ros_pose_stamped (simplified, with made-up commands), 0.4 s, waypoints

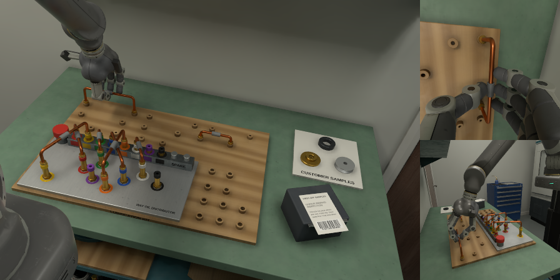R 754 174 90, 34 2 -94, 94 5 34, 8, tips 0 -16 176, 30 13 178, 0 16 178, -30 13 178. Base. Camera -120 -318 758, 75 13 -65, 26 -96 9
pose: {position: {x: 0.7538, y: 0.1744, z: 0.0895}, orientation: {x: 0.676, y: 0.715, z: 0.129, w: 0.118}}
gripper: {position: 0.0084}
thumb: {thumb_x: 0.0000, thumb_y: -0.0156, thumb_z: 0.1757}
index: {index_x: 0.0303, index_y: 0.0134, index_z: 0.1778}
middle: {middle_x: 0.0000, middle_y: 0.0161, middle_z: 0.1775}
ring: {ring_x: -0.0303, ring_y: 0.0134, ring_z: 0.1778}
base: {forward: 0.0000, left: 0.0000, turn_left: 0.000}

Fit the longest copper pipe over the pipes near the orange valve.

pose: {position: {x: 0.7500, y: 0.1712, z: 0.1158}, orientation: {x: 0.670, y: 0.721, z: 0.128, w: 0.118}}
gripper: {position: 0.0000}
thumb: {thumb_x: 0.0000, thumb_y: -0.0054, thumb_z: 0.1716}
index: {index_x: 0.0303, index_y: 0.0091, index_z: 0.1762}
middle: {middle_x: 0.0000, middle_y: 0.0117, middle_z: 0.1761}
ring: {ring_x: -0.0303, ring_y: 0.0092, ring_z: 0.1764}
